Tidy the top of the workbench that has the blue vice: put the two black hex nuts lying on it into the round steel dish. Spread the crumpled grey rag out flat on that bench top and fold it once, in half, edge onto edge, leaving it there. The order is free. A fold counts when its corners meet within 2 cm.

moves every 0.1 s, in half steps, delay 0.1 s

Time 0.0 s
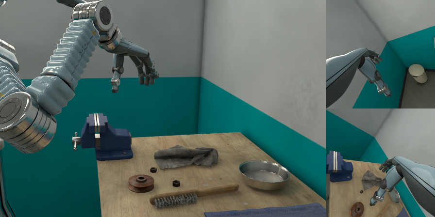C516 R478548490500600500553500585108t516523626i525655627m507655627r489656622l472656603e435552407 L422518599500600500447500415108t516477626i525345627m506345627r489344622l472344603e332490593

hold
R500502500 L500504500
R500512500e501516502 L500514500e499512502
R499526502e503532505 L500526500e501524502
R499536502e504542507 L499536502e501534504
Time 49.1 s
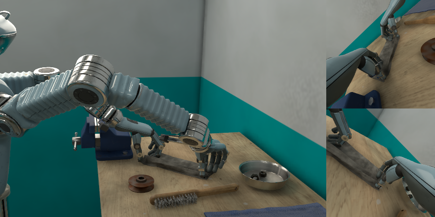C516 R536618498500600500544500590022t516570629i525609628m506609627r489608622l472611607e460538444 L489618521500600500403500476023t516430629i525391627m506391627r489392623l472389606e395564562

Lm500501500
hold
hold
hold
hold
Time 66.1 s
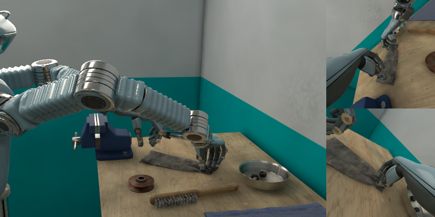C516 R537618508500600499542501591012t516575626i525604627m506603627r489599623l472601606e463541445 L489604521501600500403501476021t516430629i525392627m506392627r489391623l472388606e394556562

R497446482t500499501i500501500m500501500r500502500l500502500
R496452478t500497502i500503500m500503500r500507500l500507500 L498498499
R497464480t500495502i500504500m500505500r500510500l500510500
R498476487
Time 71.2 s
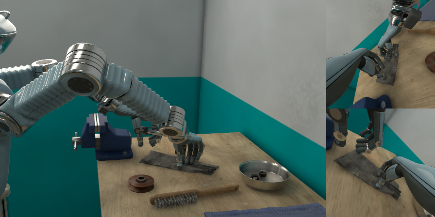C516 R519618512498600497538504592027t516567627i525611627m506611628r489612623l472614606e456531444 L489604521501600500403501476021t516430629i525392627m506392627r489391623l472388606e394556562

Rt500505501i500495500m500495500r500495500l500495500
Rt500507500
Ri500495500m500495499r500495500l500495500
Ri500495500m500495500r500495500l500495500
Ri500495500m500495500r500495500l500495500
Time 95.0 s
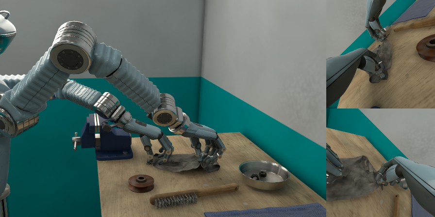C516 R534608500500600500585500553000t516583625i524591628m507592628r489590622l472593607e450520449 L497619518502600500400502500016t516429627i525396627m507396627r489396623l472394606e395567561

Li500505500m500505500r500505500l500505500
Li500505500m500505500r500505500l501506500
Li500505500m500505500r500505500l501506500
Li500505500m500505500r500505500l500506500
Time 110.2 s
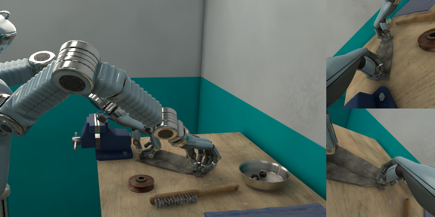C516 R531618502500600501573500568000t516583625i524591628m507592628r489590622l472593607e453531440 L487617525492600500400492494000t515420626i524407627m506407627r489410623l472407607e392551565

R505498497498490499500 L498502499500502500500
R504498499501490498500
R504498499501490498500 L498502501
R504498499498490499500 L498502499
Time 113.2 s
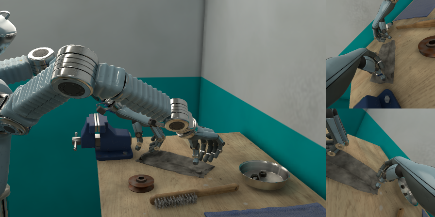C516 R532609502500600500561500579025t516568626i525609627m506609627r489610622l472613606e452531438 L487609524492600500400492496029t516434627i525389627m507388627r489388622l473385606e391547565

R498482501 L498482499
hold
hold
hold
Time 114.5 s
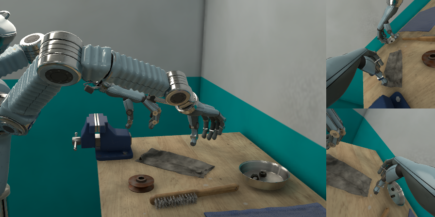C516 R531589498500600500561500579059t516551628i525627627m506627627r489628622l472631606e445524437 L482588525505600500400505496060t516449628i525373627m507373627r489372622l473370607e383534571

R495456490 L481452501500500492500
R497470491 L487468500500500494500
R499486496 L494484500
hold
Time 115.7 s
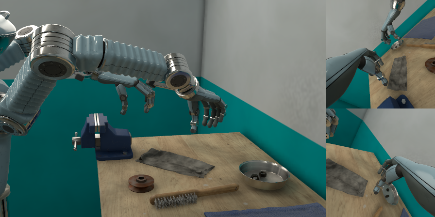C516 R530580496500600500561500579059t516551628i525627627m506627627r489628622l472631606e442521437 L478577525513599501401513496060t516449628i525373627m507373627r489372622l473370607e378529573

done
